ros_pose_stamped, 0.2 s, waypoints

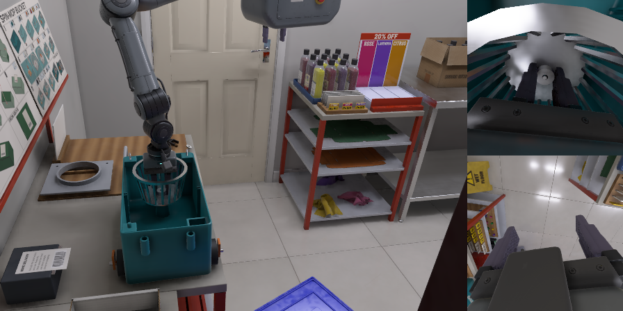R 502 -329 343, 0 0 -100, 0 -100 0, 94. L -151 545 96, 0 0 -100, 32 95 0, 28. Base. Camera -1148 916 795, 74 -47 -48, -51 -86 4
right_pose: {position: {x: 0.5017, y: -0.3288, z: 0.3432}, orientation: {x: 1.000, y: -0.001, z: 0.000, w: 0.000}}
right_gripper: {position: 0.0940}
left_pose: {position: {x: -0.1508, y: 0.5450, z: 0.0961}, orientation: {x: -0.164, y: -0.987, z: -0.001, w: 0.002}}
left_gripper: {position: 0.0275}
base: {forward: 0.0000, left: 0.0000, turn_left: 0.000}

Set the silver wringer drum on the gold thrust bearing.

right_pose: {position: {x: 0.5016, y: -0.3287, z: 0.3430}, orientation: {x: 1.000, y: -0.001, z: 0.000, w: 0.000}}
left_pose: {position: {x: -0.1537, y: 0.5457, z: 0.0966}, orientation: {x: -0.161, y: -0.987, z: 0.000, w: 0.004}}
left_gripper: {position: 0.0148}
base: {forward: -0.0001, left: 0.0003, turn_left: 0.000}
